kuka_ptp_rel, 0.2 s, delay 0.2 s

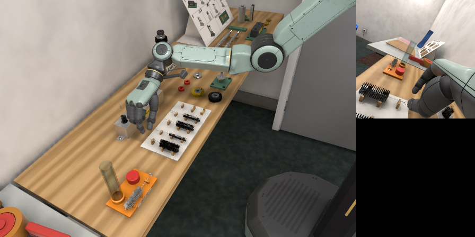R joints -33 34 60 54 -77 -64, 510 509 69, -21 30 -93, -6 95 32, 5, tips 19 39 149, 21 74 150, 8 53 89, -13 49 80. Torso joints 707. Base. Camera -47 881 684, 54 -51 -67, -73 -68 -7

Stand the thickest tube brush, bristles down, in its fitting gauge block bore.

PTP_REL {A1 0.17, A2 0.49, A3 -1.16, A4 0.38, A5 -0.28, A6 -0.33}
GRIP(5.3)
